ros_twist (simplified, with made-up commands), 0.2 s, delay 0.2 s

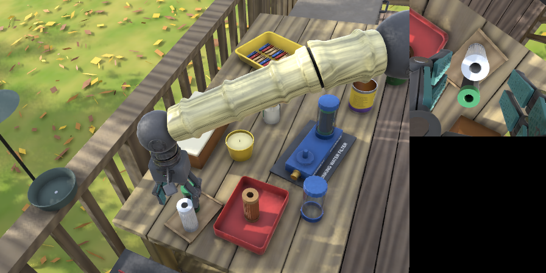R 1001 -232 156, 0 -1 -100, 95 -32 0, 74. Base. Camera 908 304 889, 0 -70 -71, -98 14 -14

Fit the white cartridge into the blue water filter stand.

twist: {linear: {x: 0.000, y: 0.000, z: -0.120}, angular: {x: 0.01, y: 0.01, z: -0.02}}
gripper: {position: 0.064}
cmd_vel: {linear: {x: 0.000, y: 0.000}, angular: {z: 0.00}}
